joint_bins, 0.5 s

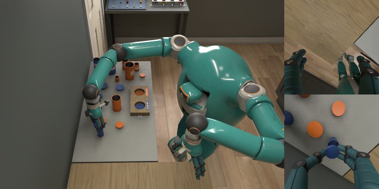R joints 91 50 -73 70 92 -88 -56, 576 -215 90, -1 -1 -100, -10 100 -1, 25, tips 0 -21 144, 12 22 146, -12 20 146. L joints 94 77 -61 111 -74 100 -33, 420 255 228, 0 0 -100, 0 -100 0, 126, tips 0 75 145, 12 -74 147, -12 -74 147. Torso joints 472. Base. Camera 877 561 1119, -42 -56 -71, -81 59 1

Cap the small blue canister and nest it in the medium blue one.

127 127 128 127 128 129 128 22 128 128 128 128 128 128 128 128 128 128 128 128 128 128 128 128 255 128 128 128 128 128 128 128 128 128 128 128 128 128
